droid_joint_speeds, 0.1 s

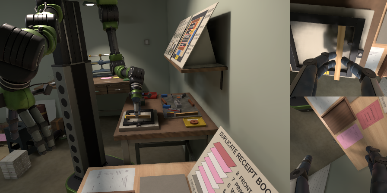R joints 42 64 23 -28 -116 -47, 529 -682 253, 0 0 -100, 100 0 0, 126, tips 0 -75 146, 12 74 147, -12 74 147. L joints -34 4 91 20 -64 151, 444 -68 69, -7 2 -100, 49 -87 -5, 10, tips 0 14 145, 12 -13 146, -12 -13 146. Torso joints 728. Base. Camera 1013 -891 473, -50 82 -29, 86 50 -7

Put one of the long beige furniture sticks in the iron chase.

[0.00, 0.00, 0.01, 0.00, 0.00, 0.00, 0.00, 0.000, 0.000, 0.000, 0.000, 0.000, 0.000, 0.000, 0.000, 0.000, 0.00, 0.03, -0.09, 0.01, 0.06, -0.03, 1.00, 0.000, 0.000, 0.000, 0.000, 0.000, 0.000, 0.000, 0.000, 0.000, 0.000, 0.000, 0.000, 0.00]
